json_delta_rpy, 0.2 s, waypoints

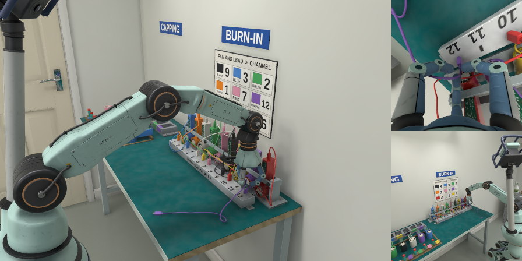R 626 -20 69, 0 -5 -100, 87 49 -3, 16, tips 0 -15 133, 15 9 133, -13 7 133. Base. Camera -26 -803 683, 45 81 -37, 87 -49 -1

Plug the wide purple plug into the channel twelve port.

{"arm": {"position": {"x": -0.1, "y": 0.5, "z": -0.9}, "rotation": {"roll": 0.4, "pitch": 0.2, "yaw": -0.1}, "grip": 0.05, "thumb": {"thumb_x": 0.0, "thumb_y": 3.0, "thumb_z": 0.0}, "index": {"index_x": -5.0, "index_y": -3.0, "index_z": -1.0}, "middle": {"middle_x": 5.0, "middle_y": -2.0, "middle_z": 0.0}}, "base": {"forward": 0.1, "left": 0.2, "turn_left": 0.0}}
